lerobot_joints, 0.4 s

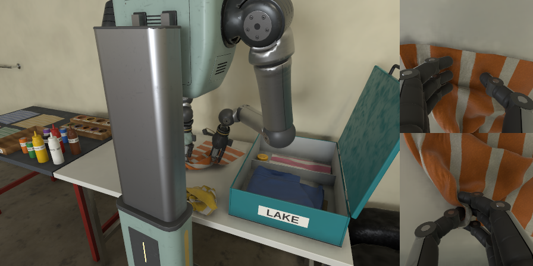R joints 16 11 -47 87 -65 -59 104, 382 44 53, 4 27 -96, 99 12 8, 0, tips 0 -8 144, 23 -3 144, 0 7 149, -23 -7 143. L joints 66 35 -122 98 -46 -24 -29, 363 197 24, -3 0 -100, 100 5 -3, 40, tips 0 29 145, 23 -28 146, 0 -28 147, -23 -28 146. Torso joints 922. Base. Camera -549 -420 648, 79 46 -41, 50 -86 -1
{"right_j1.pos": 15.9, "right_j2.pos": 10.9, "right_j3.pos": -46.6, "right_j4.pos": 86.6, "right_j5.pos": -64.7, "right_j6.pos": -59.3, "right_j7.pos": 103.9, "right_grip.pos": 0, "right_thumb_x.pos": 0.0, "right_thumb_y.pos": -8.1, "right_thumb_z.pos": 144.4, "right_index_x.pos": 23.0, "right_index_y.pos": -2.9, "right_index_z.pos": 143.8, "right_middle_x.pos": 0.0, "right_middle_y.pos": 7.3, "right_middle_z.pos": 149.4, "right_ring_x.pos": -23.0, "right_ring_y.pos": -6.5, "right_ring_z.pos": 143.3, "left_j1.pos": 65.7, "left_j2.pos": 35.2, "left_j3.pos": -121.9, "left_j4.pos": 97.8, "left_j5.pos": -46.3, "left_j6.pos": -24.1, "left_j7.pos": -28.7, "left_grip.pos": 31, "left_thumb_x.pos": 0.0, "left_thumb_y.pos": 29.4, "left_thumb_z.pos": 144.7, "left_index_x.pos": 23.0, "left_index_y.pos": -28.1, "left_index_z.pos": 146.3, "left_middle_x.pos": 0.0, "left_middle_y.pos": -27.8, "left_middle_z.pos": 146.6, "left_ring_x.pos": -23.0, "left_ring_y.pos": -27.8, "left_ring_z.pos": 146.3, "t1.pos": 922.4, "forward.pos": 0.0, "left.pos": 0.0, "turn_left.pos": 0.0}

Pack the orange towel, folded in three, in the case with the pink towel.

{"right_j1.pos": 16.0, "right_j2.pos": 10.8, "right_j3.pos": -46.5, "right_j4.pos": 86.5, "right_j5.pos": -64.7, "right_j6.pos": -59.3, "right_j7.pos": 103.9, "right_grip.pos": 0, "right_thumb_x.pos": 0.0, "right_thumb_y.pos": 2.7, "right_thumb_z.pos": 138.9, "right_index_x.pos": 23.0, "right_index_y.pos": -2.6, "right_index_z.pos": 143.6, "right_middle_x.pos": 0.0, "right_middle_y.pos": -6.3, "right_middle_z.pos": 143.4, "right_ring_x.pos": -23.0, "right_ring_y.pos": -6.3, "right_ring_z.pos": 143.4, "left_j1.pos": 64.6, "left_j2.pos": 34.6, "left_j3.pos": -122.1, "left_j4.pos": 96.1, "left_j5.pos": -45.2, "left_j6.pos": -23.9, "left_j7.pos": -29.6, "left_grip.pos": 32, "left_thumb_x.pos": 0.0, "left_thumb_y.pos": 30.3, "left_thumb_z.pos": 144.8, "left_index_x.pos": 23.0, "left_index_y.pos": -28.2, "left_index_z.pos": 146.3, "left_middle_x.pos": 0.0, "left_middle_y.pos": -28.4, "left_middle_z.pos": 146.6, "left_ring_x.pos": -23.0, "left_ring_y.pos": -27.5, "left_ring_z.pos": 146.3, "t1.pos": 922.3, "forward.pos": 0.1, "left.pos": 0.0, "turn_left.pos": 0.0}
